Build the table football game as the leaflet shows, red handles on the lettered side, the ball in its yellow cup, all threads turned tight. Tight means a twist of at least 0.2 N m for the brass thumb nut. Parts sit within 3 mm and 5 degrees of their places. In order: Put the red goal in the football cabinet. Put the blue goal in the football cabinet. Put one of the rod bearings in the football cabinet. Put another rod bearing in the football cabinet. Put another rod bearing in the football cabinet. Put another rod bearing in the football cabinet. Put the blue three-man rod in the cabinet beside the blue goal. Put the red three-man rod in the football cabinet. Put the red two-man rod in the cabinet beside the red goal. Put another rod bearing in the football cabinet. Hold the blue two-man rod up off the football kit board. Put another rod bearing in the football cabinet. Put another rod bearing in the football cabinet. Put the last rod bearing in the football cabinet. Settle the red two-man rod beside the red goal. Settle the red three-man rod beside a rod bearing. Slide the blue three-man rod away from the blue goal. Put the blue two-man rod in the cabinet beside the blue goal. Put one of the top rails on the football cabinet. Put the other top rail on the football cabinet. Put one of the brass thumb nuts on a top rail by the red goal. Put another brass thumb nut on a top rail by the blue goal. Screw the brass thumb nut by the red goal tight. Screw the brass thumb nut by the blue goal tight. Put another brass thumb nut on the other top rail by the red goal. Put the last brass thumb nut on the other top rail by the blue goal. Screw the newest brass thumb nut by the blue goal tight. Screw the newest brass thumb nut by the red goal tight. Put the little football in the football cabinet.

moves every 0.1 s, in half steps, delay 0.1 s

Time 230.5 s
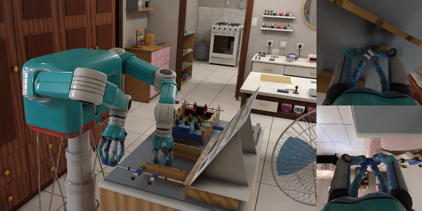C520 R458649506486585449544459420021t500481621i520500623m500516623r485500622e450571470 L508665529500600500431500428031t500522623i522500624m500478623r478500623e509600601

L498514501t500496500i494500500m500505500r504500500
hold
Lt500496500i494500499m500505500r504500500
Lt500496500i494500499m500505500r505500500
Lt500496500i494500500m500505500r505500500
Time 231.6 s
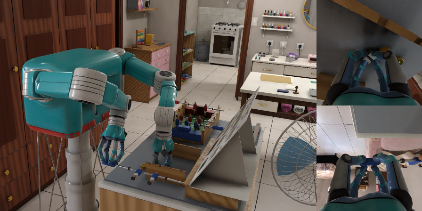C520 R458649506486585449544459420021t500481621i520500623m500516623r485500622e450571470 L508667529500600500431500428016t500515623i513500623m500486624r485500624e508602601

L498470501
L498454501
L498448501
L498444501
L497444500
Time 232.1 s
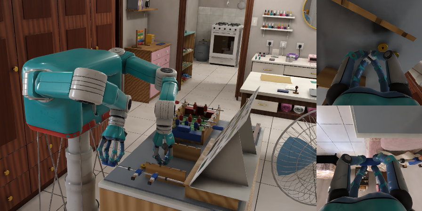C520 R458649506486585449544459420021t500481621i520500623m500516623r485500622e450571470 L508659530500600500431500428015t500515623i513500623m500486623r485500623e510597602

L498444501502498499500
L499446506
L502448519500496500500
L503452538498492501500
L510464563499484498500
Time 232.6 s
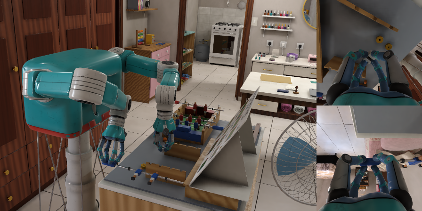C520 R458649506486585449544459420021t500481621i520500623m500516623r485500622e450571470 L508645531500600500432500426015t500515623i513500623m500486623r485500623e512589604

L512480586498478497500
L516490601496476498500
L517494605497474500500
L515496606497474500500e532510606
L514496605497474500500e524508605
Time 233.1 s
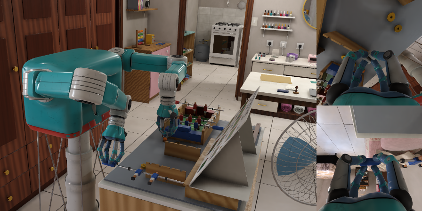C520 R458649506486585449544459420021t500481621i520500623m500516623r485500622e450571470 L513640556502600497450499413015t500515623i513500623m500486623r486500623e525587632

L514496605497474500500
R498498501 L515496604497474500500
L517496605497474500500
L517496605497476500500
L515496606497476500500
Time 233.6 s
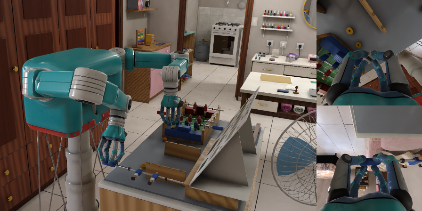C520 R458649506486585449544459420021t500481621i520500623m500516623r485500622e450571470 L517640582504600494470496405015t500515623i513500623m500486623r486500623e527587656

L514498605497474500500
L515498604496474501500
L515498604496474501500
L514498605496474501500
L514498605496474501500
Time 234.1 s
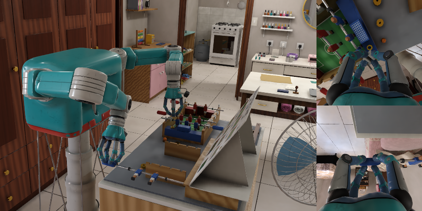C520 R458649506486585449544459420021t500481621i520500623m500516623r485500622e450571470 L522640610506599491493492401015t500515623i513500623m500486623r486500623e519584687

L515500604496476501500
L517500605496474501500
L515500604496474501500
L517500605494474499500
L514500592
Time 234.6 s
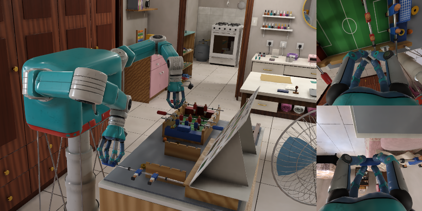C520 R458649506486585449544459420021t500481621i520500623m500516623r485500622e450571470 L527641638508599489517487402015t500515623i513500623m500486623r486500623e498575711

L511502574500504497500
L507506550502524496500
L504510525504542495500
L500510510505552494500
L500510503504554492500
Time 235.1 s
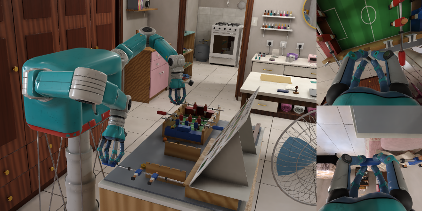C520 R458649506486585449544459420021t500481621i520500623m500516623r485500622e450571470 L530642655510599487507486401015t500515623i513500623m500486623r486500623e484567718

L498508501504552492500
L498508501505548494500
L498504501504536495500
hold
L498498501500504500500
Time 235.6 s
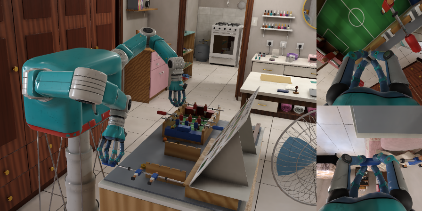C520 R458649506486585449544459420021t500481621i520500623m500516623r485500622e450571471 L530645655510599487463492407015t500515623i513500623m500486623r486500623e484568718

hold
hold
L502506499
L503512498500498497500t500495498i493501497m501506498r506501497
L502514499
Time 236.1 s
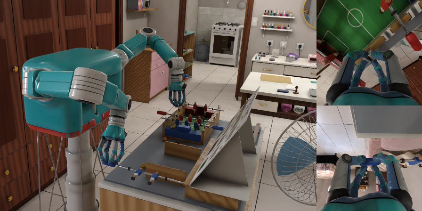C520 R458649506486585449544459420021t500481621i520500623m500516623r485500622e450571470 L530646655510599487462492408015t500515623i513500623m500486623r486500623e485569718

L500510500
L501504502
L504500502501500502500
L504498499506500505500
L505498496514500509500
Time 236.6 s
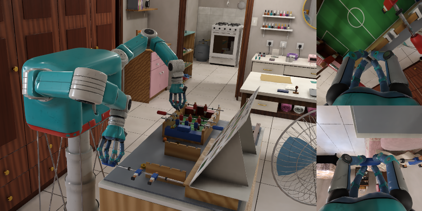C520 R458649506486585449544459420021t500481621i520500623m500516623r485500622e450571470 L531649655510599487462492408015t500514623i513500623m500486624r486500623e486570718

L502502496518500511500
L502504496517500512500e537520480
L500502497510500507500i493501497m501507497r506501498
hold
L500500500500500500500
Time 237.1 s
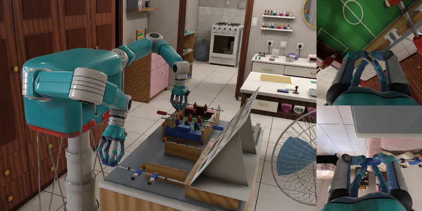C520 R458649506486585449544459420021t500481621i520500623m500516623r485500622e450571470 L531649655501600500462501407015t500514623i513500623m500486623r485500623e494575714

hold
Lt500497499i495501498m501505498r505501498
Lt500499499i498500499m500502499r502500499
Lt500501500i501500500m500499500r499500500
Lt500502500i502500500m500498500r498500500
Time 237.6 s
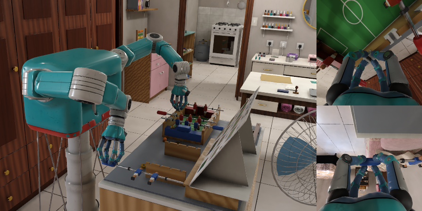C520 R458649506486585449544459420021t500481621i520500623m500516623r485500622e450571470 L531649655501600501462501407016t500515623i513500623m500486623r485500623e494575714

Lt500503500i503500500m500496500r496500500
Lt500505500i505500500m500495500r495500500
Li504500500m500495500
Lt500504501m500495501r498500500
R501498504 L497496500t500504501m500496501
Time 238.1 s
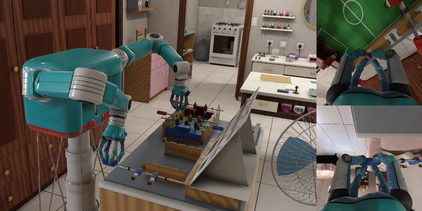C520 R458649506486585449544459420021t500481621i520500623m500516623r485500622e450571470 L532650655501600500462501407023t500518622i517500623m500482623r480500623e494575714

R504498519 L497480500
R508498541502498499500 L500462497t500502500
R515500566502496499500 L504452479500502500500t500499500i502500500
R520502583500496500500 L509454458500506500500m500501500
R523502588500496500500 L515458434500508503500
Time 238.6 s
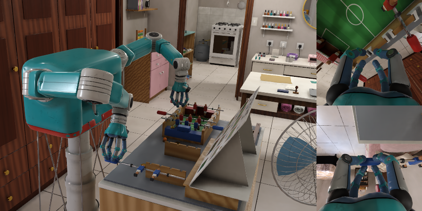C520 R460650514487585450545460420021t500481621i520500623m500516623r485500622e456572477 L532643653501600500462501408030t500522623i519500623m500479624r480500623e495574713

R523502588500494500500 L519460416500510503500
R521502584 L520466410500510500500
R519500581502496499500 L515474416500506500500
R513500563e522504559 L510488440500494500500
R509502538500498500500 L505502466500484500500
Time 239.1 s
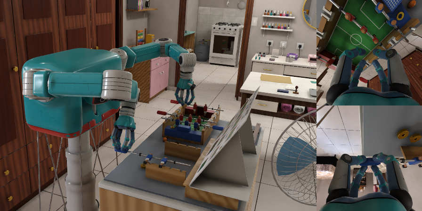C520 R467651537488585449549460422021t500481621i520500623m500516623r485500622e468577498 L536634632500600500455500411028t500520623i520500624m500480624r480500623e510579699

R509510518500498500500 L502504486500486500500
R509520506
R510524500
R512520499500498497500
R524512492
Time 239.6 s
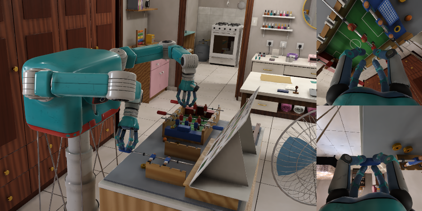C520 R470655542488585449550461423021t500481621i520500623m500516623r485500622e470580503 L537635627500600500463500407028t500520623i520500624m500480624r480500623e513581695

R540508483
R560508473499500498500
R573508467498500497500
R579508465
R579508465499500496500
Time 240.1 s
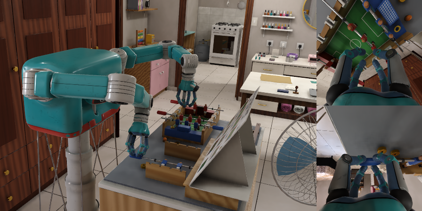C520 R483659537490585449550460423021t500481621i520500623m500516623r485500622e470581502 L537635627500600500463500407028t500520623i520500624m500480624r480500623e513580695

R578508464
R577508462
R576504458
R574500452
R569496448
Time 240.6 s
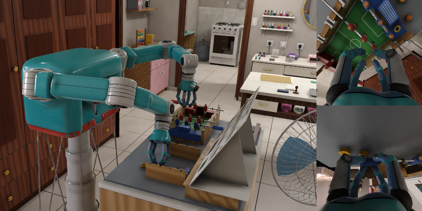C520 R504662527490585449549459423021t500481621i520500623m500516623r485500622e470585502 L537635627500600500463500407028t500520623i520500624m500480624r480500623e513580695

R565494446
R552494453
R538494467
R518494484
R505496496
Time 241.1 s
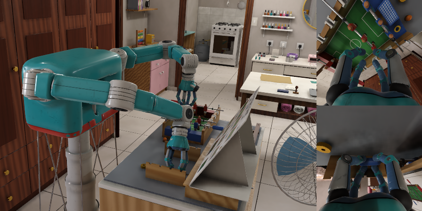C520 R520661514490586449549460423021t500481621i520500623m500516623r485500622e470587503 L537635627500600500463500407028t500520623i520500624m500480624r480500623e513580695

hold
R498496501498500501500
hold
hold
R497510500502500506500
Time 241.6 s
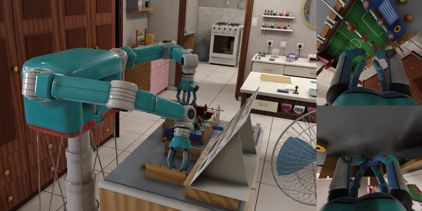C520 R521661514490585449549460423021t500481621i520500623m500516623r485500622e470588504 L537635627500600500463500407028t500520623i520500624m500480624r480500623e513580695

R497520500503498510500
R499516508503496508500
R502502516501494502500
R499498518500488500500
R495496516500480500500
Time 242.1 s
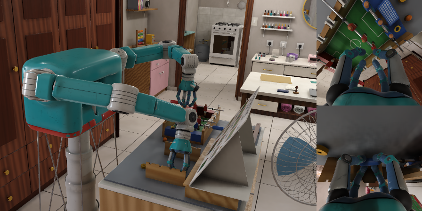C520 R521665516487586450554464424021t500481621i520500623m500516623r485500622e471591506 L537635627500600500463500407028t500520623i520500624m500480624r480500623e513581695

R492496513500476500500
R491496512500476500500
R490496513499476498500
R490496513500476500500
R490496510500476500500
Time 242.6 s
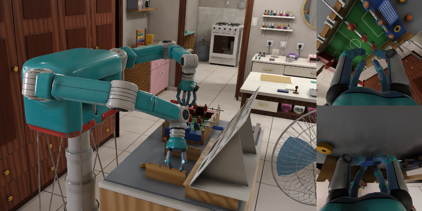C520 R519665519498585448570464438021t500481621i520500623m500516623r485500622e470588504 L537635627500600500463500407028t500520623i520500624m500480624r480500623e513581695

R490498510500478500500
R488498511500478500500t500517491i469500480m500470479r527500481
R489494508499480498500t500515493i471500483m500473482r524500484
R491484504500488493500
R496476501502498489500t500517491i470500481m500471480r526500482
